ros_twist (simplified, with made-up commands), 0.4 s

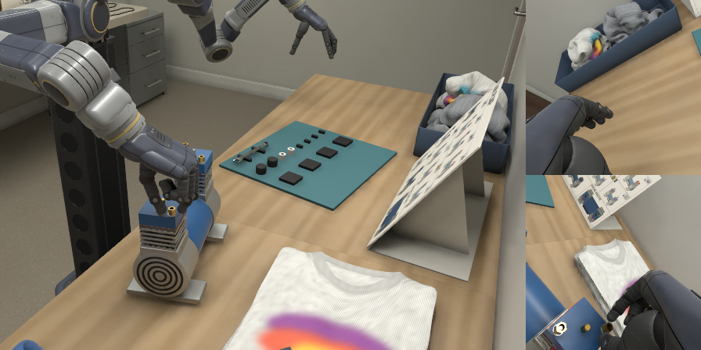R 478 -499 990, 0 0 -100, 85 52 0, 6, tips 15 32 124, 15 62 125, 6 44 74, -10 40 66, -21 39 60. L 374 447 975, 0 0 -100, -97 -26 0, 96, tips 15 12 123, 21 -106 124, 4 -106 125, -13 -107 122, -28 -104 102. Base. Camera 857 -1070 1425, -33 81 -49, 91 40 5

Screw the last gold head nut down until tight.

right_twist: {linear: {x: 0.000, y: 0.000, z: 0.000}, angular: {x: 0.00, y: 0.00, z: 0.00}}
right_gripper: {position: 0.000}
right_thumb: {thumb_x: 0.000, thumb_y: 0.010, thumb_z: 0.000}
right_index: {index_x: 0.002, index_y: -0.012, index_z: 0.000}
right_middle: {middle_x: 0.000, middle_y: 0.000, middle_z: 0.000}
right_ring: {ring_x: 0.000, ring_y: 0.000, ring_z: 0.000}
right_little: {little_x: 0.000, little_y: 0.000, little_z: 0.000}
left_twist: {linear: {x: 0.000, y: 0.000, z: 0.000}, angular: {x: 0.00, y: 0.00, z: 0.00}}
left_gripper: {position: 0.096}
left_thumb: {thumb_x: 0.000, thumb_y: 0.000, thumb_z: 0.000}
left_index: {index_x: 0.000, index_y: 0.000, index_z: 0.000}
left_middle: {middle_x: 0.000, middle_y: 0.000, middle_z: 0.000}
left_ring: {ring_x: 0.000, ring_y: 0.000, ring_z: 0.000}
left_little: {little_x: 0.000, little_y: 0.000, little_z: 0.000}
cmd_vel: {linear: {x: 0.000, y: 0.000}, angular: {z: 0.000}}
